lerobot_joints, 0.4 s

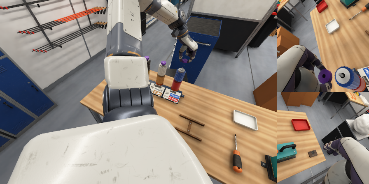R joints 99 32 -66 92 -113 98 -127, 611 -134 455, 0 0 -100, 100 0 0, 96, tips 15 -12 123, 21 106 124, 4 106 125, -13 107 122, -28 104 102. L joints -8 120 -28 82 -9 50 98, 449 581 274, 0 0 -100, -82 57 0, 14, tips 15 -26 124, 15 -65 125, 7 -45 63, -10 -43 56, -22 -42 51. Torso joints 821. Base. Head 79 49. Camera 65 76 649, 13 64 -76, 98 -20 0
{"right_j1.pos": 99.2, "right_j2.pos": 32.3, "right_j3.pos": -66.3, "right_j4.pos": 91.5, "right_j5.pos": -113.3, "right_j6.pos": 97.9, "right_j7.pos": -127.3, "right_grip.pos": 100, "right_thumb_x.pos": 14.9, "right_thumb_y.pos": -12.0, "right_thumb_z.pos": 123.1, "right_index_x.pos": 21.1, "right_index_y.pos": 105.6, "right_index_z.pos": 124.2, "right_middle_x.pos": 3.9, "right_middle_y.pos": 106.3, "right_middle_z.pos": 125.3, "right_ring_x.pos": -12.5, "right_ring_y.pos": 106.7, "right_ring_z.pos": 121.6, "right_little_x.pos": -28.1, "right_little_y.pos": 104.4, "right_little_z.pos": 102.2, "left_j1.pos": -7.9, "left_j2.pos": 120.4, "left_j3.pos": -28.1, "left_j4.pos": 82.1, "left_j5.pos": -8.5, "left_j6.pos": 49.9, "left_j7.pos": 98.2, "left_grip.pos": 15, "left_thumb_x.pos": 14.6, "left_thumb_y.pos": -25.8, "left_thumb_z.pos": 124.0, "left_index_x.pos": 14.9, "left_index_y.pos": -65.3, "left_index_z.pos": 125.1, "left_middle_x.pos": 6.7, "left_middle_y.pos": -45.3, "left_middle_z.pos": 62.7, "left_ring_x.pos": -10.1, "left_ring_y.pos": -42.7, "left_ring_z.pos": 56.0, "left_little_x.pos": -21.8, "left_little_y.pos": -41.8, "left_little_z.pos": 50.5, "t1.pos": 820.8, "forward.pos": 0.0, "left.pos": 0.0, "turn_left.pos": 0.0, "pan.pos": 78.7, "tilt.pos": 49.4}

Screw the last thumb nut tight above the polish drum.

{"right_j1.pos": 99.2, "right_j2.pos": 32.3, "right_j3.pos": -66.3, "right_j4.pos": 91.5, "right_j5.pos": -113.3, "right_j6.pos": 97.9, "right_j7.pos": -127.3, "right_grip.pos": 100, "right_thumb_x.pos": 14.9, "right_thumb_y.pos": -12.0, "right_thumb_z.pos": 123.1, "right_index_x.pos": 21.1, "right_index_y.pos": 105.6, "right_index_z.pos": 124.2, "right_middle_x.pos": 3.9, "right_middle_y.pos": 106.3, "right_middle_z.pos": 125.3, "right_ring_x.pos": -12.6, "right_ring_y.pos": 106.7, "right_ring_z.pos": 121.6, "right_little_x.pos": -28.2, "right_little_y.pos": 104.3, "right_little_z.pos": 102.2, "left_j1.pos": -5.3, "left_j2.pos": 120.9, "left_j3.pos": -30.9, "left_j4.pos": 86.4, "left_j5.pos": -8.5, "left_j6.pos": 46.9, "left_j7.pos": 97.9, "left_grip.pos": 0, "left_thumb_x.pos": 16.4, "left_thumb_y.pos": -47.0, "left_thumb_z.pos": 117.3, "left_index_x.pos": 18.3, "left_index_y.pos": -44.3, "left_index_z.pos": 118.1, "left_middle_x.pos": 6.7, "left_middle_y.pos": -44.5, "left_middle_z.pos": 63.3, "left_ring_x.pos": -10.6, "left_ring_y.pos": -42.2, "left_ring_z.pos": 56.6, "left_little_x.pos": -21.4, "left_little_y.pos": -41.9, "left_little_z.pos": 50.5, "t1.pos": 820.8, "forward.pos": 0.0, "left.pos": 0.0, "turn_left.pos": 0.0, "pan.pos": 78.6, "tilt.pos": 49.4}
